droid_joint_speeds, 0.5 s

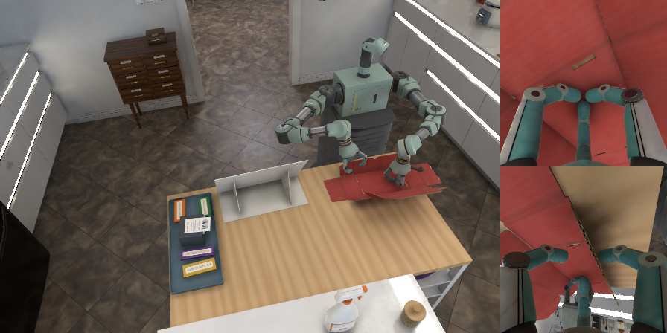R joints 82 58 -67 126 -125 100 89, 459 -214 55, 31 28 -91, -60 80 4, 49, tips 0 -33 134, 28 16 134, -28 17 134. L joints 95 2 -94 65 -117 107 25, 563 -34 2, 1 -1 -100, 100 -6 1, 9, tips 0 12 133, 12 -6 133, -11 -6 133. Torso joints 246. Base. Camera 1558 -893 1370, -69 9 -72, 21 97 -8

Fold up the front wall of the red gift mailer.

[0.04, 0.04, -0.07, -0.33, 0.17, 0.02, -0.60, 0.65, 0.000, 0.000, 0.000, 0.000, 0.000, 0.000, 0.000, 0.000, 0.000, 0.00, 0.02, 0.01, 0.07, -0.04, -0.04, 0.07, 0.79, 0.000, 0.001, -0.002, 0.000, 0.000, 0.000, -0.003, 0.000, 0.000, 0.000, 0.000, 0.000, 0.000]
